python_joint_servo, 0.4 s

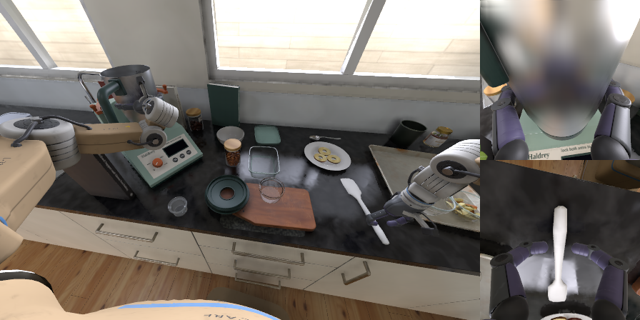R joints 98 37 -124 74 -63 14 24, 453 -378 29, 0 0 -100, -24 97 0, 34, tips 0 -26 130, 0 25 130. L joints 83 45 -104 83 65 -97 135, 583 534 311, 55 82 -15, 83 -55 0, 126, tips 0 76 145, 0 -75 145. Torso joints 586. Base. Head 14 43. Camera 101 22 561, 70 18 -69, 25 -97 0
right.servo_j([1.708, 0.648, -2.165, 1.286, -1.096, 0.240, 0.428])
right.gripper.move(0.034)
right.move_thumb(0.000, -0.026, 0.130)
right.move_index(0.000, 0.025, 0.130)
left.servo_j([1.450, 0.778, -1.810, 1.451, 1.139, -1.698, 2.353])
left.gripper.move(0.126)
left.move_thumb(0.000, 0.076, 0.145)
left.move_index(0.000, -0.075, 0.145)
torso.move(0.586)
base.move(0.000, 0.000, 0.000)
head.move(0.250, 0.752)

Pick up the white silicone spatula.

right.servo_j([1.638, 0.635, -2.143, 1.242, -1.070, 0.212, 0.409])
right.gripper.move(0.035)
right.move_index(0.000, 0.025, 0.131)
left.servo_j([1.458, 0.778, -1.815, 1.455, 1.136, -1.703, 2.349])
left.gripper.move(0.120)
left.move_thumb(0.000, 0.042, 0.152)
left.move_index(0.000, -0.029, 0.152)
head.move(0.247, 0.751)
